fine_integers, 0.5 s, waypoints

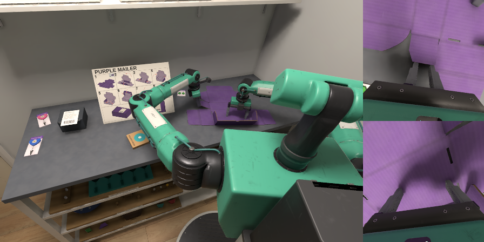R 639 -29 15, 0 0 -100, -11 -99 0, 100. L 713 207 32, 9 -28 -96, -99 -15 -5, 24. Base. Camera -259 271 747, 74 3 -67, 8 -100 4
63891,-2873,1470,31364,-1794,42,10029,71316,20661,3206,22345,-19396,3782,2429,0,0,0

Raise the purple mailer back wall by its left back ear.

63843,-2637,-408,31457,-1959,-19,10041,72145,16803,5252,22119,-19276,3954,1427,6,-25,-8
